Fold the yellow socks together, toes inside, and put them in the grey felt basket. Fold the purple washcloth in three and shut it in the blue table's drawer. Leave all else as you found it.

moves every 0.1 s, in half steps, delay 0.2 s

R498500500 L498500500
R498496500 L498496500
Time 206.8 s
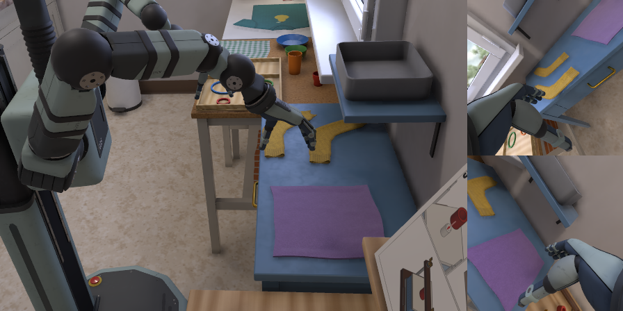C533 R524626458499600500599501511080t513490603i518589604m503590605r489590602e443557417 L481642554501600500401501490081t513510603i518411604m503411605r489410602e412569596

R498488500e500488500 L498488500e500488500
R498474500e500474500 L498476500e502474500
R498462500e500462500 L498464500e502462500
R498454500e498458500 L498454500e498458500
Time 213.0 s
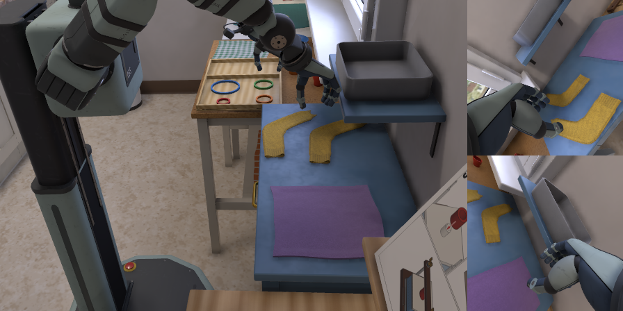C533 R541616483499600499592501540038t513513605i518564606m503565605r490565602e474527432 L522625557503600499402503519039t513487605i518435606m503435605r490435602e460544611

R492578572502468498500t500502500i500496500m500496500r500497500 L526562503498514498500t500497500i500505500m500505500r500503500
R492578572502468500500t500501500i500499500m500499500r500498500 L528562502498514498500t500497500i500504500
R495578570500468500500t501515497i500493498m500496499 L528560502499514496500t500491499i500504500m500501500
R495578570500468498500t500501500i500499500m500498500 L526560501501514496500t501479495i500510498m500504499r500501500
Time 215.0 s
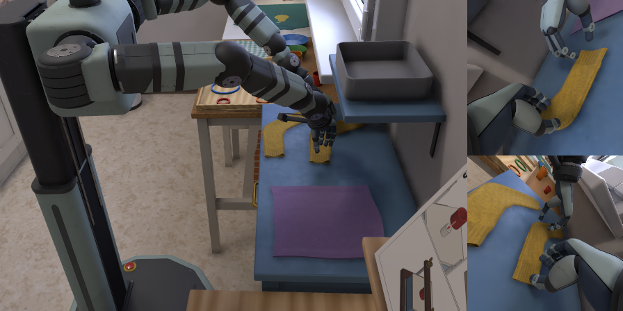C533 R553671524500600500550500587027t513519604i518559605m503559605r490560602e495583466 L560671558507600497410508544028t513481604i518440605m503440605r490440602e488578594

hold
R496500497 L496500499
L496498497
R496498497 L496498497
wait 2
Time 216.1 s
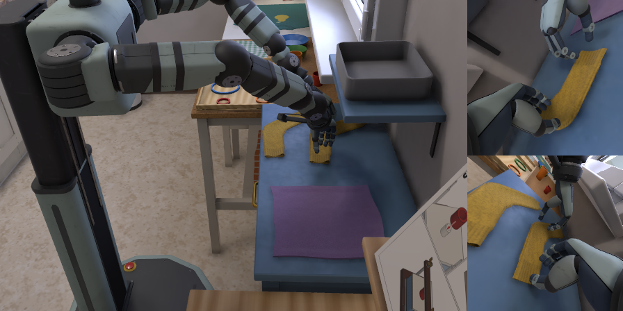C533 R553672524500600500550500587027t513519604i518559605m503559605r490560602e495584466 L559672558506600497411507544028t513481604i518440605m503440605r490440602e488579593

R500514500500498498500 L500516498503500506500
R498508500500498498500 L498508500
R498504498 L496504499
R498504498 L498504500
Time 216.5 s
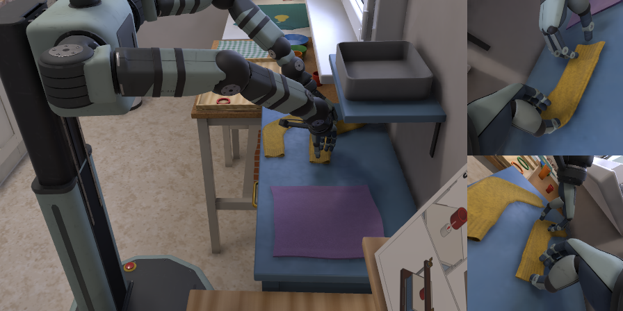C533 R553676524500600500548500588027t513519604i518559605m503559605r490560602e494588467 L560676558501600500411501545028t513481604i518440605m503440605r490440602e490581590

R498506500
R498506500 L498504498
L498504500
R498502500 L498504500
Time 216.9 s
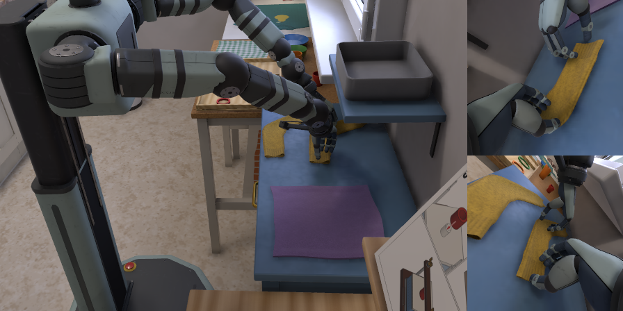C533 R553677524500600500548500588027t513519604i518559605m503559605r490560602e494590468 L560677558501600500411501545028t513481604i518440605m503440605r490440602e490581590

R496504499 L498504500
R496506497 L498504498
R498504498t500503500i500497500m500497500r500496500 L498504498t500497500i500504500m500503500r500504500
Rt500505500i500496500m500495500r500495500 L498504500t500495500i500505500m500505500r500505500
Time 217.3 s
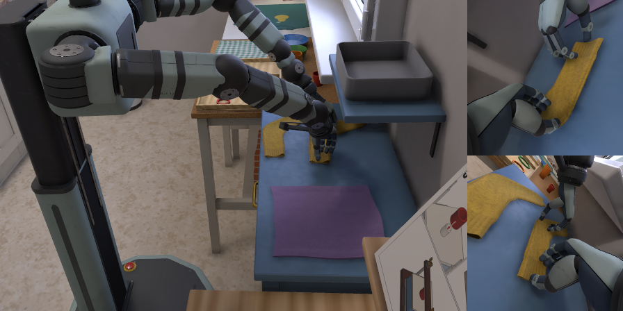C533 R553678524500600500548500588027t513519604i518559605m503559605r490560602e494590468 L560678558501600500411501545028t513481604i518441605m503440605r490440602e490582590

Ri500496500r500495500 Li500505500r500505500
Rt500504500i500496500m500495500r500495500 Lt500496500i500505500m500505500r500505500
Rt500503500i500496500m500495500r500495500 L496506499t500496500i500505500m500504500r500505500
Rt500503500i500496500m500495500r500495500 Li500505500m500504500r500505500
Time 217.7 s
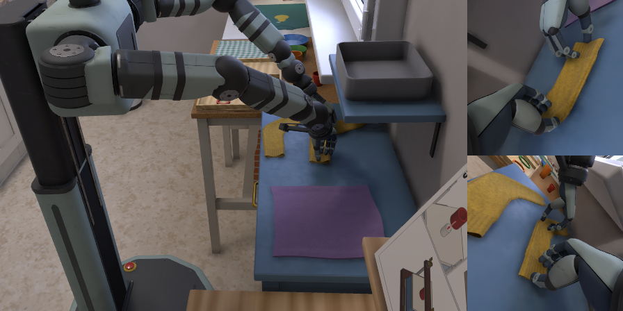C533 R553678524500600500548500588019t513523604i518555605m503555605r490555602e494591468 L560678558501600499411501545019t513476604i518445605m504445605r490445602e490582589

Rt500503500i500496500m500495500r500495500 Lt500496500i500506500m500505500r500505500
Rt500504500i500496500m500495500r500495500 L496506501502500502500t500496500i500506500r500505500
Rt499504500i500495500m500495500r500495500 Lt500496500i500506500m500505500r500505500
Rt499504500i500495500m500495500r500494500 Lt499495500i500506500m500505500r500505500
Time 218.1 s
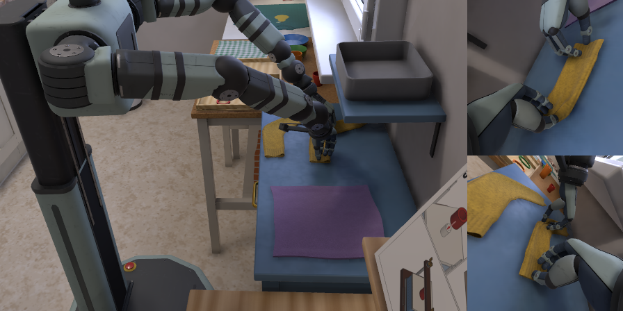C533 R553678524500600500548500588010t513527604i518551605m503549605r490549602e494591468 L561678558501600499411501545010t513473605i518451606m504450605r490451602e490582589

Rt500504500i500495500m500495500r500494500 L494506501t499495500i500506499m500505500r500505500
Rt500504500i500495500m500495500r500494500 Lt500495500i500507498m500505500r500506500
R498502500t500504500i500495500m500495500r500495500 Lt500494500i500506498m500505500r500506500
R498504500t500504500i500494499m500495500 Lt500493500m500505500
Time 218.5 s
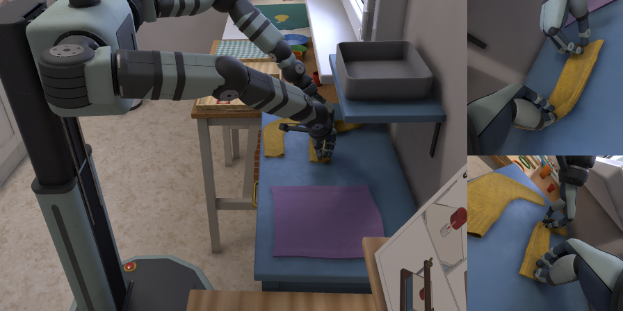C533 R553678524500600500548500588001t512531604i518546605m503544605r489543603e494591468 L561678558501600500411501545001t513469605i518456606m503454605r490456602e490582589

R498506500t500505500i500495498m500497500 L496506501t500497499m500506500
R498504500t500506500 L496506501t500489496i499505498m500503498
R498504500t500507499 Lt501480493i499510496m501506497
Rt501508498i499499500m500498499 Lt502474491i498512495m501507496
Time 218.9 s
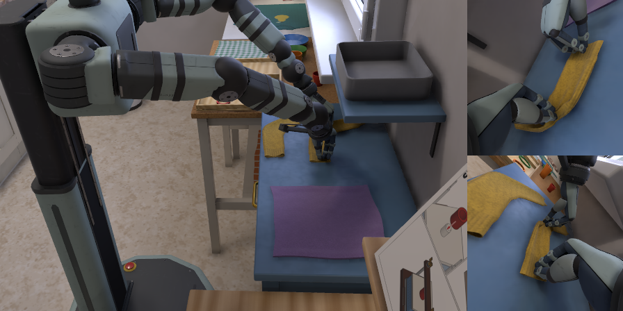C533 R553679524500600500548500588000t512533605i518541605m503539606r489539603e493592468 L561677558501600500411501545000t513469606i518459605m503459607r489461603e490582589

R498504498t501512495i499494498m500496497
R498506498t502518492i498490496m501494496 Lt502480492
Rt502519492i499488495 L498504500t502483493i496507497
R498506500
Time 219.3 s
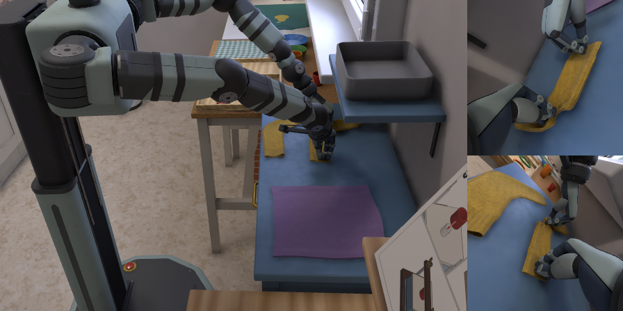C533 R553680524500600500548500588000t512537605i518543606m503539605r489538603e493593468 L560678558500600500411500545000t512460604i520463604m504459606r490462602e490582589

Rt503516493 Li497508496
Rt502516493 Li500510495
hold
hold
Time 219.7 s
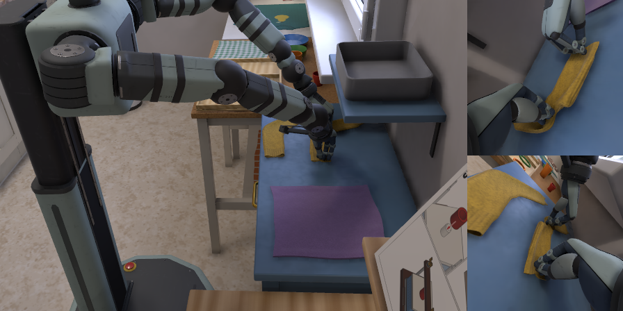C533 R554680524501600500548500588000t513539604i521541605m504538605r489538603e493593469 L560678558500600500411500545000t509460604i515461604m504460606r490462602e490582589

R494496499 L494496503t504483493
R490486503500500502500 L487486506
R483472506 L478472511m500507497
R476460511 L468462516498500498500
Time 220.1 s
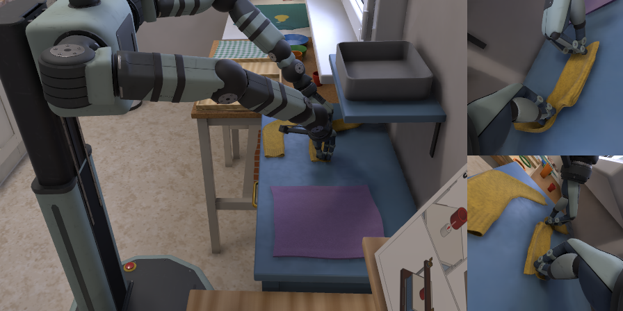C533 R553679524500600500548500588000t513540604i521541605m504538605r489538603e494591468 L560677558500600500411500545000t511460604i519462604m504460606r490462602e490580591

R465456520 L455458522495500493500
R460458527 L446458529493498489500t504483493
R463454533500498500500 L447454535494496487500
R471446538500494500500t500497500i497501500m499503500r500504500 L458446541494494487500t502503500i499496501m501497499r500496500
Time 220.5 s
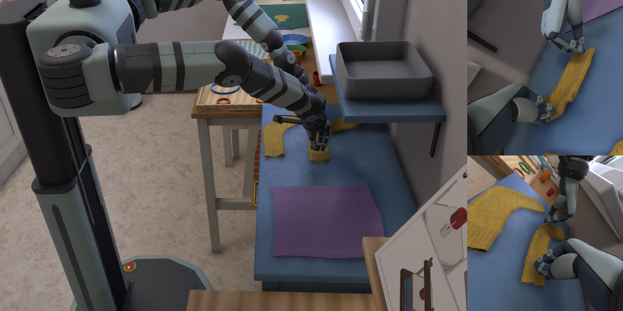C533 R547671528500600500548500588000t513540604i521541605m504538605r489538603e495578467 L552669563504600498411504545000t510460604i518463604m502461606r490462602e482572602

R482438542500490502500 L476438545495490489500e436476556
R490434545500488502500 L488436545495488489500i499496501e437480548
R489448537500488500500t500503499i498496499m500501500 L487450535497488494500t502499499i500500501m501501499e451486534
R481474524500490500500t500505499i499495498 L481474524498490498500t502501500i501499501m500501500
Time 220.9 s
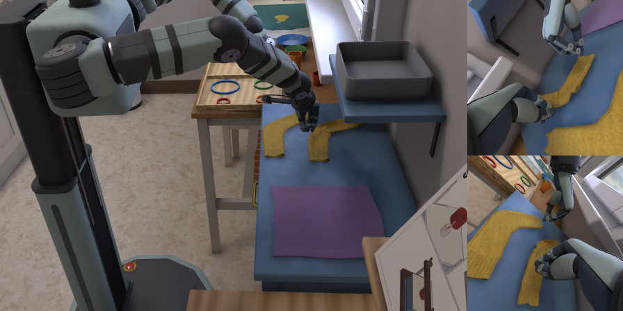C533 R542658537499600500543500590000t513537604i519544606m503540605r490542602e493568471 L545656572514599494409515538000t510459603i518461604m503458605r490459602e468567615

R471508504 L473508504501494504500t501501500
R465538489502498500500t501504499 L467536490505498511500t501503500i501498500
R462554479t500502499i500497499 L462552481506500513500t500503500
R460556479 L461556477504500513500i501497501
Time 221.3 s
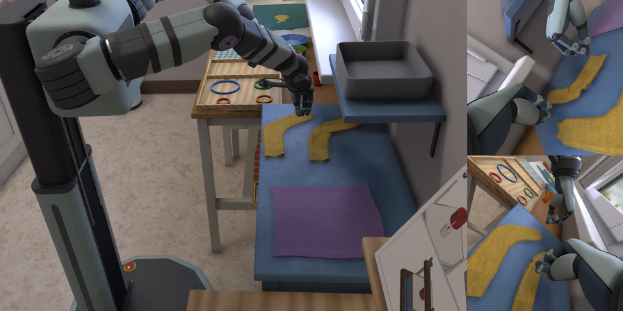C533 R537655541499600500538501593000t512538604i518544606m503541605r489542603e493567472 L540654576514599495407515533000t511459603i518460605m502458606r490458602e464567617

R458554478 L460554479504500513500t500501500i501497501
R458554480t500503499 L460550481504500513500i502497501
R464548481i499496499 L464544481503500510500
R468540482 L468538484503500506500
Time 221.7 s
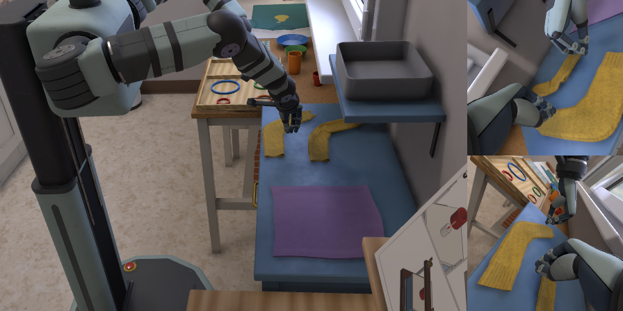C533 R529668537499600500537500593000t512538604i519544606m503541605r489542603e494570470 L532666572504600498406504533000t510460602i519461604m502458605r490458602e469569614

R474530484t500502499 L472530486m500499500
R475524489i500497499 L476524487t499501499i502496501m499499500
R481518491t500497500i500502500m500504501r500504500e503512492 L481518489t499506500i502493502m499495501r500496500
R489512492t500487501i501510501m500514502r500512501e503508494 L487512494t498516501i502484503m498487502r500491500e500512500
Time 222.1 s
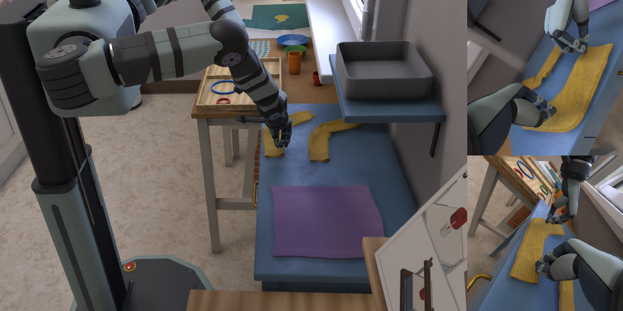C533 R523676533499600500537500593000t512537604i518544606m503541605r489542603e495573469 L525674568500600500406500533000t511460602i519462604m502458605r490458602e472573613

R493506495t500482500i501514500m500516500r500515500e501506496 Lt499522501i503479503m500480503r500481501e497510504
Rt500484500i500516500m500511499r500511500 L496502497t500518501i501482501m501486500r499486500
R498500500m500508499r500507499 Lt501510501i501488500m501492500r500491500
Rt500496500r500504499 Lt502503501i498493498m501499498r500498499
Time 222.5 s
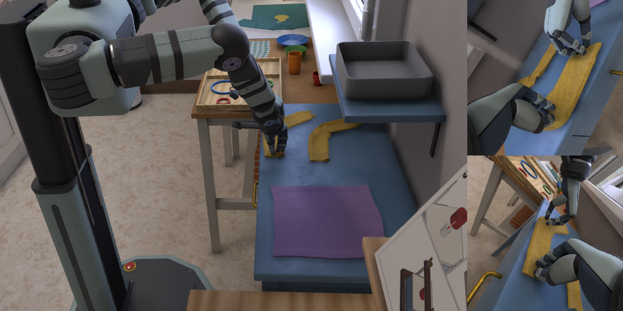C533 R520678532499600500537500593010t512527605i519549607m503552606r489552603e495575468 L523676568500600500406500533011t509473603i521452607m501446607r489449603e471574613

Li499497499
Rt501501500i499500499 Li498499499
R498498498 L500498500i498500499
R502488498 L504490499m501500500
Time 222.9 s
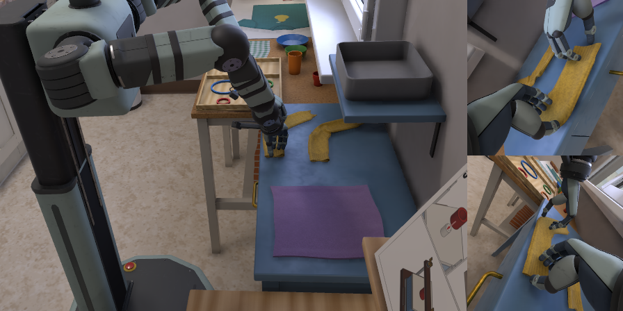C533 R520678532499600500537500593029t512518604i518560606m503560605r489559602e495575468 L523676567500600500406500533030t511482604i520440606m502440606r489440602e471574613

R508476497t500499500i500501500m500501500r500501500 L509482495t501500501i499499500m501499500r500498500
R521464495500504500500 L523474493498504498500i499500500m501500500
R533460494500508500500 L538468491499508496500t501500501
R547464492498514498500 L554470487497514492500t501500500
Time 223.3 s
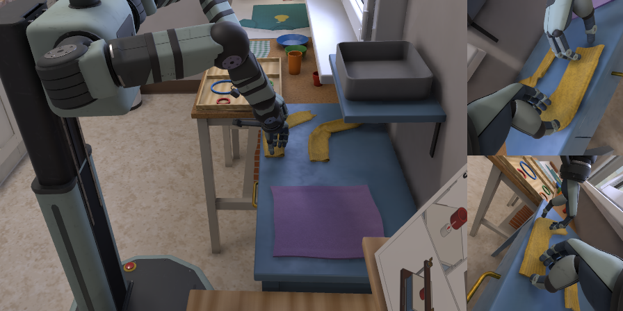C533 R522674532499600500538500593028t513519604i517560605m503560605r489560602e495571467 L525673567500600500406500533030t511482604i518439606m503439606r489440602e472572613

R556476489498518498500 L565478482495516489500
R558488492500514500500 L565492482497512492500
R558502492500510500500 L565502484499508496500
R556510491 L563510484
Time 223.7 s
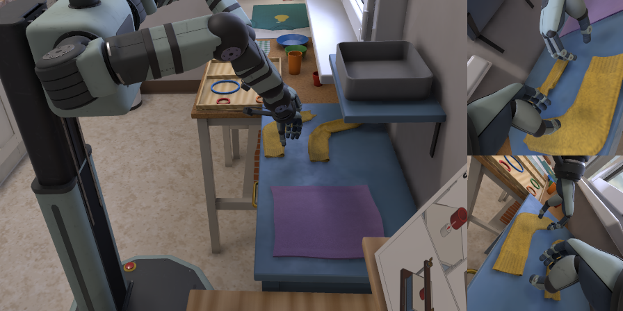C533 R533668531500600500548500588029t513518604i517560605m503561605r489561602e495570467 L538668564506600497410507543030t512482604i518440606m504440606r489439602e477571608

R554514491 L563514484500500498500
R552514491 L561516484
R547514492 L558516486
R537512493 L546512488
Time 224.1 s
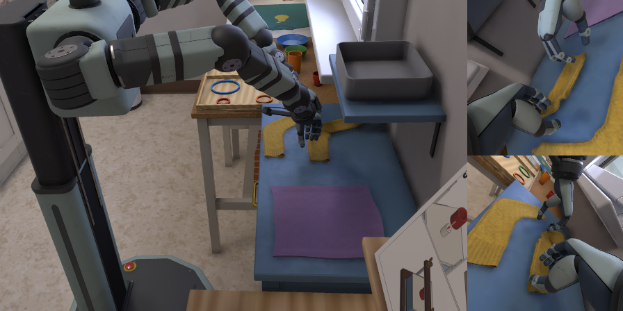C533 R546670529500600499550501586029t513518604i517560605m503561605r489561602e495579468 L552670561507600496411508545030t512482604i518440606m504440606r489439602e485575599

R525508495 L527506492
R510502497 L511502495
R500500500 L502500498
R498500500
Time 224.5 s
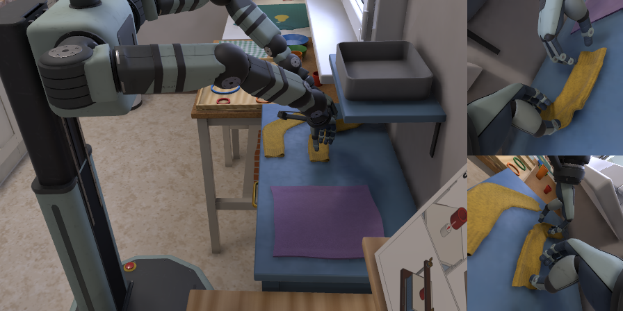C533 R554673528500600499550501586029t513518604i517560605m503561605r489561602e494586470 L561672559507600496411508544030t512482604i518440606m504440606r489439602e489579593

hold
R498502498t500499500i500501500m500501500r500501500 L498502498t500501500i500499500m500499500r500499500
R498512498 L501508496501500504500
R498524500i500501500r500501500 L503514496505500507500
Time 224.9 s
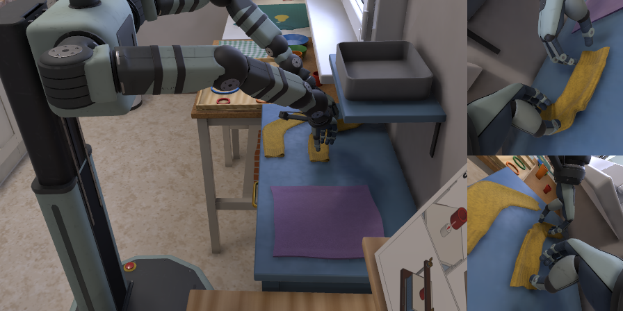C533 R554673528500600499550501586029t513518604i517560605m503561605r489561602e494587470 L562672559507600496411508544030t512482604i518440606m504440606r489439602e489579593

R498528500502498500500 L504518497505500509500
R498526498 L503516496505500509500
R498518498 L500512498503500504500
R496510499 L498508498
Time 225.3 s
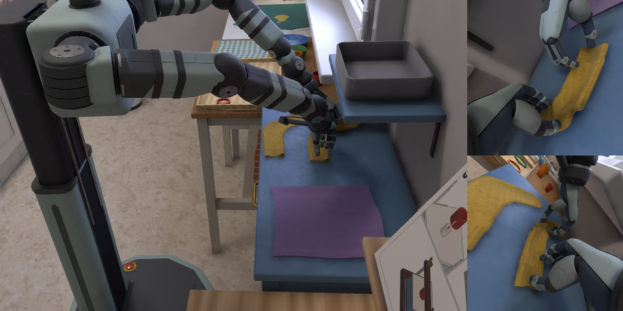C533 R554678528500600500550500587031t512517604i517561605m503562605r489562602e492594472 L562676558502600499410502545032t512483604i518439606m504439606r489438602e491581588

R496506499 L498506500
R496508499 L498506500
R498508500 L498508500
R496510497t500502500i500499500m500499500r500499500 L498508500t500498500i500503500m500502500r500502500
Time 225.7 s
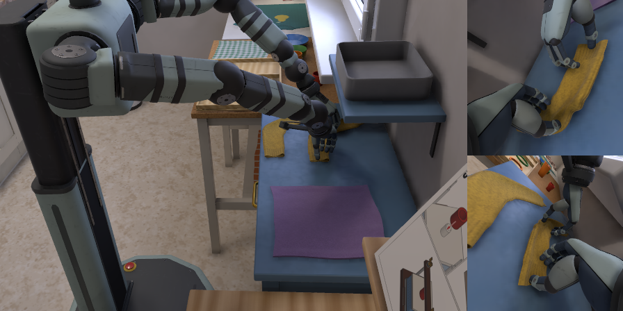C533 R554680528500600500550500587031t512517604i517561605m503561605r489562602e491596472 L562678558500600500411500545032t512483604i518439606m504439606r489438602e491582587

Rt500505500i500496500m500496500r500495500 L498510500t500495500i500506500m500505500r500505500
R496508497m500496500 Li500506500
Ri500496500m500496500r500495500 Lt500495500i500507500m500505500r500505500
Rt500504500i500496500m500496500r500495500 Lt500495500i500507500m500505500r500505500
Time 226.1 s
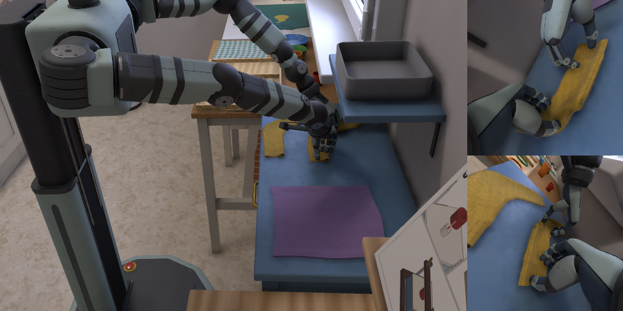C533 R554680528500600500550500587028t512518604i517559605m503559605r489559602e491597473 L563678558501600500410501545027t512481604i518442606m504442605r489441602e492583587

Rt501504500i500496500m500496500 Li500507499m500505500r500505500
Ri500495500m500496500r500495500 L494508501t500495500i500508499m500505500r500505500
Rt501504500i500495500m500495500r500495500 Lt500495500i500507500m500505500r500505500
Rt500504500i500495500m500495500r500495500 Lt501495500i500505500m500505500r500505500
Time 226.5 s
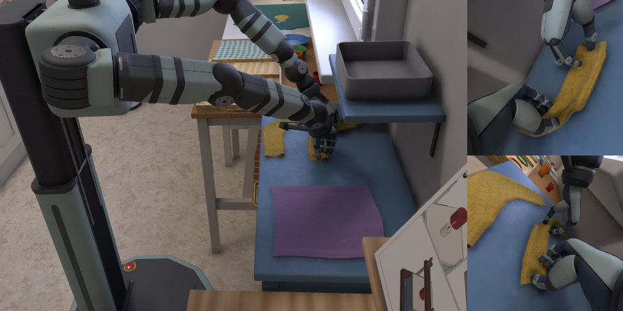C533 R554680528500600500550500587021t512522604i517555605m503555605r489554602e491597473 L563678558501600500410501545016t512477605i518450606m504448605r489447602e491583587

R496510497t500505500i500495500m500495500r500495500 L498510500t501495500i500506500m500505500r500505500
Rt500505500i500494500m500495500r500495500 Lt500494500i500507499m500505500r500506500
Rt500505500i500494500m500495500r500495500 Lt500494500m500505500r500506500
R496510497t501505500i500493500m500495500r500495500 L496508501t500498499i500505498m500505500r500506500
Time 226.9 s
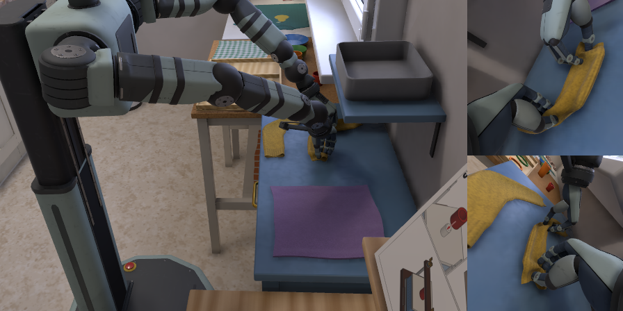C533 R554680528500600501550499587012t512525604i517550606m503550605r489547602e491597473 L563678558501600500410501545006t512474605i518456606m504453605r489453602e492583587

Rt500505500i500492499m500495500r500495500 Lm500505500r500506500
Rt500505500i500491498m500494500r500495500 Lm500506499
Rt500506500m500494500r500496500 Lt501489498i499504499m500501499
Rt500507499i500494498m500494499 L496508501t502482495i499507497m500501498
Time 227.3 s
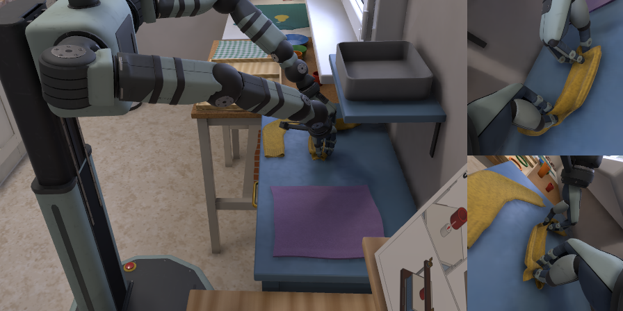C533 R554680528500600501550499587002t512530605i518545606m503545606r489542602e491597473 L563678558501600500410501545002t512474605i518461604m504459606r489460603e492583587

R495508495t501507498m501497498 L496510501t502477492i498510495m500502497
Rt502514495i499491496m501495497
R497510496t503520492i498487494m501493496
Rt503521492 Lt502480493
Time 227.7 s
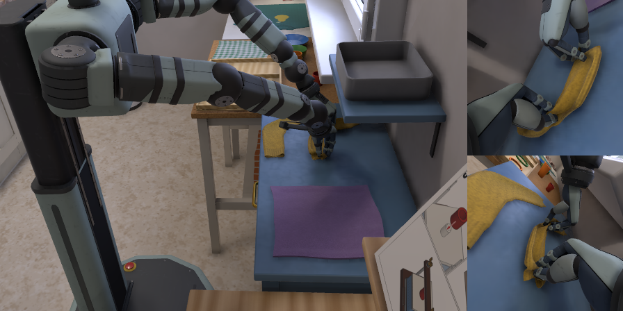C533 R554680528500600500550499587000t512531605i518542606m503542606r489538602e491596473 L562678558501600500410501545000t513472605i519460605m503458605r489461603e491583587

hold
Rt503520492
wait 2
R497502496 L494502503
R492494497500502500500 L489494505
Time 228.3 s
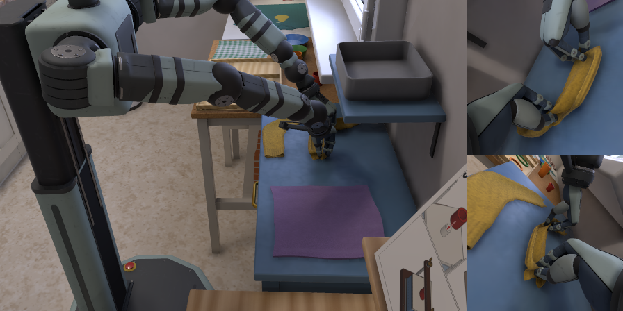C533 R554680528500600501550499587000t511532605i517542605m503542606r489538602e491597473 L562678558500600500410500545000t513471605i519459605m503458605r489461603e492583587

R488482498 L487482508
R486470500498502500500 L483470510500500500500
R488472500 L483470506
R490482501 L487480504
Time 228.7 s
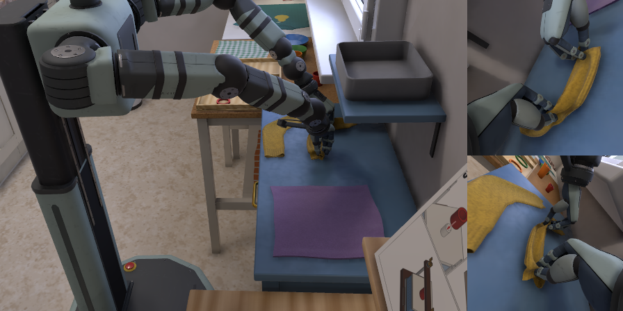C533 R553677528500600500550500586000t511532605i517542605m503542606r489538602e493591471 L560675559500600500411500545000t513471605i519459605m503458605r489461603e491580589

L494492503
R498498498
L498500500
hold
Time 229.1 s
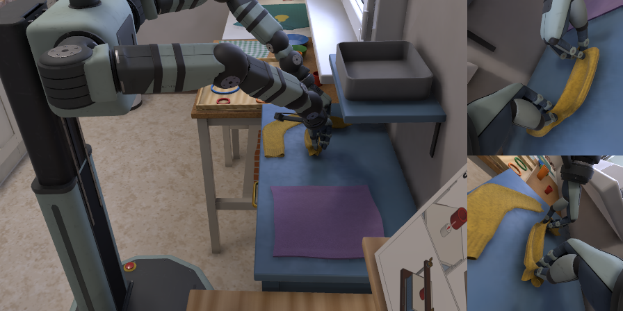C533 R551674529500600500551500586000t511532605i517542605m503542606r489538602e494585470 L558672560500600500411500545000t513471605i519459605m503458605r489461603e489576592

hold
R490494503 L487492504498500498500
R481484508 L472484510497500494500
R470472516 L455472520494500487500
R462462525502498500500 L446462527492498483500
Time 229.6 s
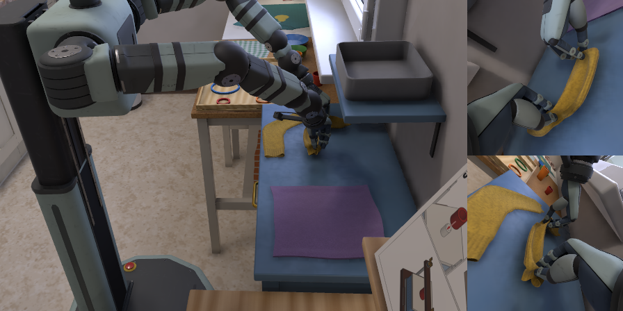C533 R549672530500600500551500586000t511532605i517542605m503542606r489538602e494582470 L556670561502600499411503545000t513471605i519459605m503458605r489461603e487574596

R467450532502494500500 L453450534490494481500
R477442533500490502500 L467442538490490481500
R485438536500486502500 L479436540492486483500e434486558
R489438535500484500500 L487438537494484485500
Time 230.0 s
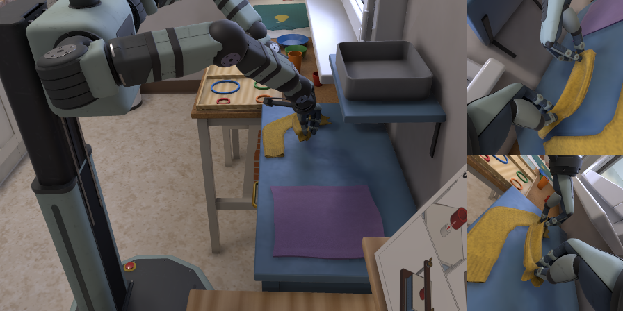C533 R543663536500600501548500588000t511532605i517542605m503542606r489538602e494574471 L548661567515599493410516541000t513470605i519458605m503458605r489461603e478570607

R485460524500486500500 L484460526497488494500
R478490511500492500500 L478488511500492502500
R470522496500496500500 L472520496505496511500
R464544483 L466542485506498517500
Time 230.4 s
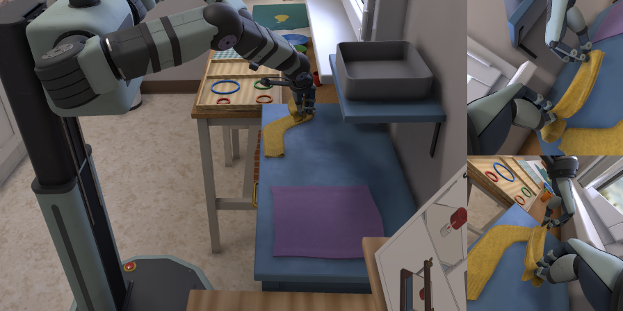C533 R540653543500600500538500592000t511532605i517542605m503542606r489538602e492566474 L543651574523597492408524531000t513470605i519458605m503458605r489461603e464566617

R461554477 L462552479508500519500
R460554479 L462552479508500519500
R460554479 L462552481508500519500
R462552479 L462550481506500517500
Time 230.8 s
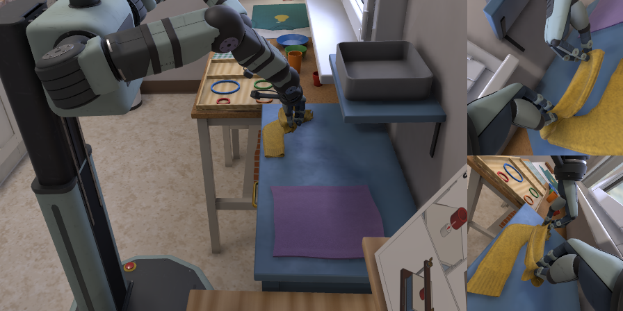C533 R532663539499600500538500593000t511532605i517542605m503542606r489538602e493568473 L536661571509600497405510531000t513470605i519458605m503458605r489461603e469567614

R466544481e505520491 L466544483504500513500
R470534484e506518489 L470536486
R474528486 L474528486502500502500
R475524489 L477522489
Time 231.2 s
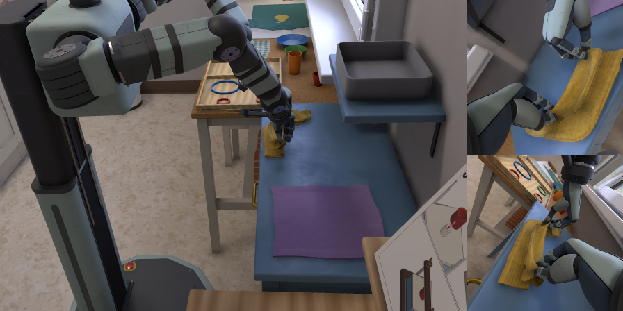C533 R525673536500600500538500593000t511532605i517542605m503542606r489538602e494572471 L528671567500600500405500531000t513470605i519458605m503458604r489461603e474570610

R483518490t503512495i500494497m501499498r500505501 L483516492t501488495i498506497m501499499r500495500
R489512492t502498499i501507500m500510500r499511501 L487510494t500501499i500492500m500490501r499488501
R495506495t501488500i501511500m500516500r499519500 L492504497t500510499i499484500m500487500r500482501
R496502497t501485500i500515500r500514500 Lt500512500i499483500m500487500r500483501
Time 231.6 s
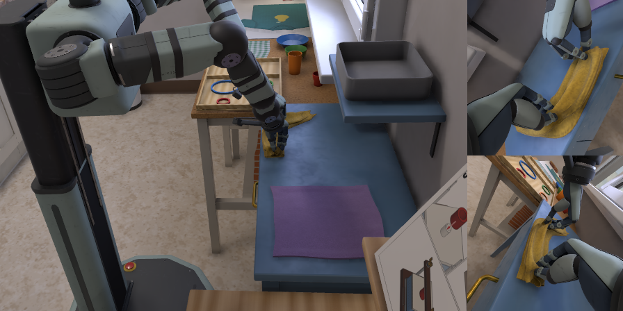C533 R521677534500600500538500593000t511533604i517545606m503545606r489543603e494574470 L525675565500600500405499531001t513470604i519456605m503455604r489457603e475572610

Ri500513499m500510499r501508499 Lm500490501r501490499
Rt500495500i500507500r501506499 Li499495500m500494501r501495499
hold
Rm500501500r500503500
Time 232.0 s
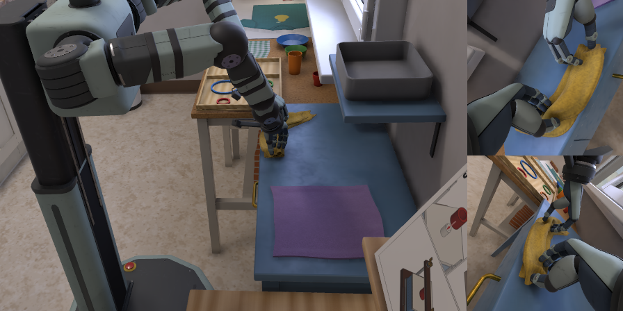C533 R521677534500600500538500593027t512519604i518559605m503559605r489557602e494574470 L525675565500600500405499531028t513481604i518440605m503441605r489441603e475572610

R498498500
R498488500 L500492502
R498476500t500499500i500501500m500501501r500501500 L499482504t500501501i500498500m500498500r500498500
R499462492500504500500 L503474508500496500500t500503501i500496500m500496500r500496500
